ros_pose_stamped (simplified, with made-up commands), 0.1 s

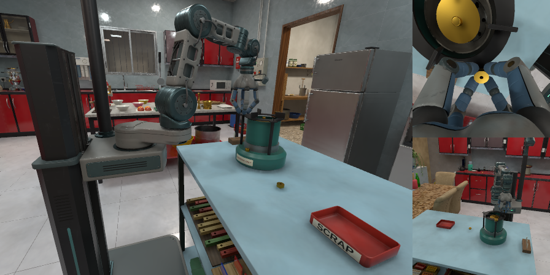R 541 27 237, 0 0 -100, -92 38 0, 19, tips 0 -19 157, 20 0 157, 0 19 157, -19 0 157. Base. Camera 72 -758 374, 33 90 -29, 94 -34 2
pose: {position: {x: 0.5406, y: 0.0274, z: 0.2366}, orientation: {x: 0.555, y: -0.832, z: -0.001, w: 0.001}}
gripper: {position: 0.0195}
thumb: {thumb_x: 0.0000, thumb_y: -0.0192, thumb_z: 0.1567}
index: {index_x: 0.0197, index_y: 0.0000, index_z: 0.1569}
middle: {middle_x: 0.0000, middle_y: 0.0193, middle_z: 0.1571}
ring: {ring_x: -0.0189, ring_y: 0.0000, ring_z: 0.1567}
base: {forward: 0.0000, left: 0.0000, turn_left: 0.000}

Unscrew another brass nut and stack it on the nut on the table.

pose: {position: {x: 0.5404, y: 0.0275, z: 0.2383}, orientation: {x: 0.554, y: -0.832, z: -0.001, w: 0.001}}
gripper: {position: 0.0046}
thumb: {thumb_x: 0.0000, thumb_y: -0.0051, thumb_z: 0.1497}
index: {index_x: -0.0033, index_y: 0.0000, index_z: 0.1445}
middle: {middle_x: 0.0010, middle_y: -0.0047, middle_z: 0.1431}
ring: {ring_x: 0.0037, ring_y: 0.0000, ring_z: 0.1441}
